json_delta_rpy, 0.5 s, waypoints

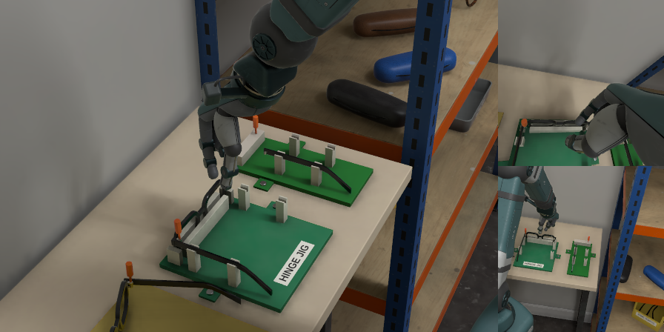R 556 129 103, -18 25 -95, 96 -18 -22, 10, tips 15 29 124, 16 64 125, 6 44 74. Camera -121 633 775, 61 -50 -62, -65 -76 -3

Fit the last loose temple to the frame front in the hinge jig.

{"arm": {"position": {"x": 10.8, "y": -82.5, "z": 0.1}, "rotation": {"roll": 4.4, "pitch": 11.5, "yaw": -31.1}, "grip": 0.12, "thumb": {"thumb_x": 0.1, "thumb_y": -0.3, "thumb_z": 0.0}, "index": {"index_x": -0.2, "index_y": 0.4, "index_z": 0.0}, "middle": {"middle_x": 0.0, "middle_y": -0.2, "middle_z": -0.1}}}
